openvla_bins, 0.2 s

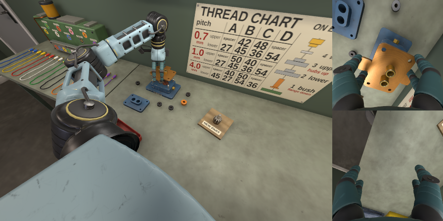R 407 176 172, -1 61 79, -4 -79 61, 112, tips 19 -66 131, 19 66 131, -19 66 131, -19 -66 131. L -36 -205 658, 0 60 80, 7 -80 60, 108, tips 20 63 131, 19 -61 131, -19 -53 132, -19 52 132. Base. Head 47 52. Camera 513, 0 -61 -80

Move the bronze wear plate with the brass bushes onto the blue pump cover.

128 128 128 128 128 128 255 128 128 128 128 128 128 128 128 128 128 128 128 128 128 128 128 128 128 214 128 128 128 128 128 128 128 128 128 128 128 128 128 128 128 128 128
